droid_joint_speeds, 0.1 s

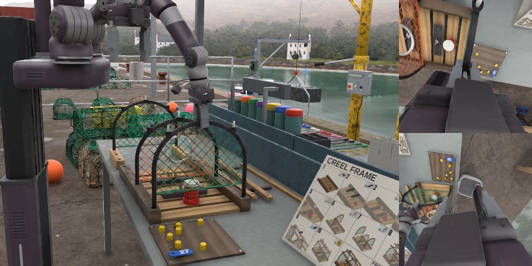R joints 52 -6 22 118 0 47 8, 232 -409 561, 0 1 -100, -87 -50 0, 74. L joints -40 57 15 69 -12 35 63, 468 -120 333, 13 4 -99, 23 -97 -1, 20. Torso joints 980. Base. Camera 258 -1454 591, 14 97 -21, 99 -14 2

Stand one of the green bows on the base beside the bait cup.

[0.00, 0.00, 0.00, 0.00, 0.00, 0.00, 0.00, 0.21, 0.01, 0.06, 0.00, -0.04, 0.02, -0.01, -0.03, 1.00, 0.000, 0.000, 0.000, 0.00]
